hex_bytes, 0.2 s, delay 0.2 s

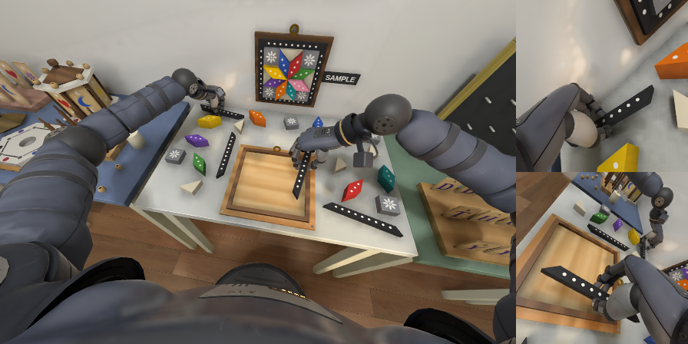R 129 409 302, -2 100 0, -92 -2 39, 14, tips 15 32 124, 24 61 126, 6 62 125, -10 42 56, -22 42 51. L -156 473 629, 4 99 10, -35 10 -93, 5, tips 15 -34 124, 15 -63 125, 6 -45 63, -11 -42 56, -22 -42 51. Base. Camera 491, 0 83 56, 100 0 0

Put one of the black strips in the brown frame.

8317CE8E4800809786FE9800800800800800800800800800800800800800800800800800800800800800FFF800800800800800800800800800800800800800800800800800800
